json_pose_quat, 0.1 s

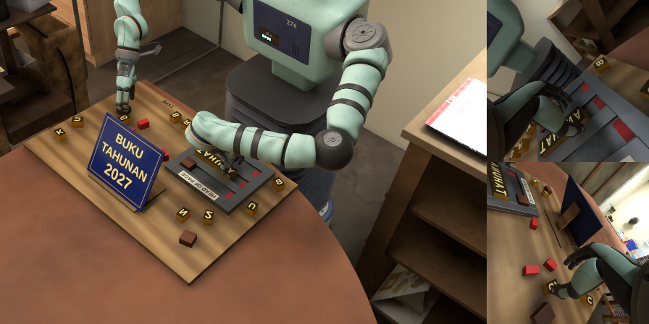R 429 -270 839, 0 0 -100, 87 50 0, 42, tips 13 12 105, 17 67 106, 4 67 105. L 388 82 810, 0 0 -100, 100 2 0, 42, tips 13 -12 105, 18 -67 106, 4 -67 105. Base. Camera 1137 648 1771, -58 -41 -71, -64 76 9
{"right": {"position": [0.429, -0.270, 0.839], "rotation": [0.001, 0.500, 0.866, -0.001], "gripper": 0.042, "thumb": [0.013, 0.012, 0.105], "index": [0.017, 0.067, 0.106], "middle": [0.004, 0.067, 0.105]}, "left": {"position": [0.388, 0.082, 0.810], "rotation": [0.001, 0.701, 0.713, -0.001], "gripper": 0.042, "thumb": [0.013, -0.012, 0.105], "index": [0.018, -0.067, 0.106], "middle": [0.004, -0.067, 0.105]}, "base": [0.000, 0.000, 0.000]}

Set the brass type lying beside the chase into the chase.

{"right": {"position": [0.429, -0.270, 0.838], "rotation": [0.002, 0.500, 0.866, -0.001], "gripper": 0.043}, "left": {"position": [0.412, 0.092, 0.813], "rotation": [0.000, 0.670, 0.742, -0.001], "gripper": 0.043, "thumb": [0.013, -0.011, 0.105]}}
